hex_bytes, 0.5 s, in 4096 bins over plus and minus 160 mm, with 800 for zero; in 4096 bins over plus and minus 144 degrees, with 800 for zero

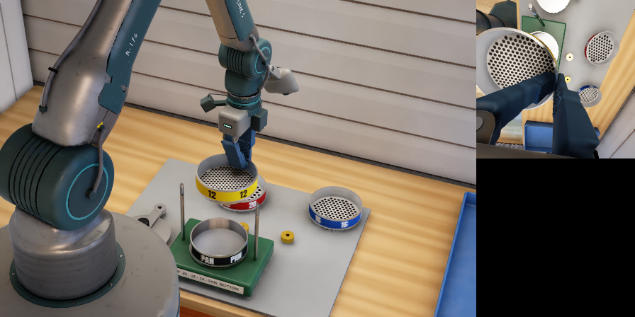R 28 956 1271, 0 100 0, 49 0 87, 3. Base. Camera 1203, 1 60 80, 100 -2 0

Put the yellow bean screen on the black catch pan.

8957FFD09800800800FFF800800800
